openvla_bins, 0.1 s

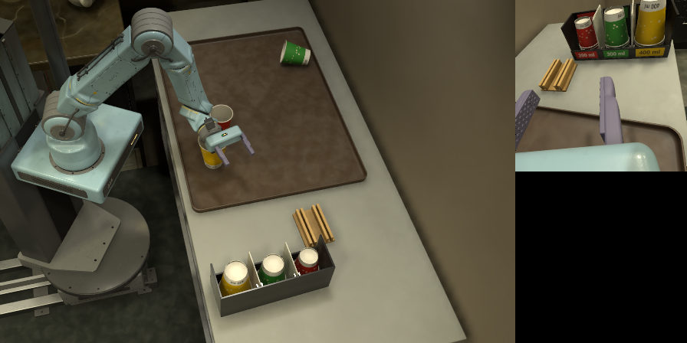R -84 -29 1648, 49 80 -35, -86 38 -35, 70. Base. Camera 2335, 5 -58 -82

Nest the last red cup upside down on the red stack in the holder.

121 111 140 130 124 125 249 128 128 128
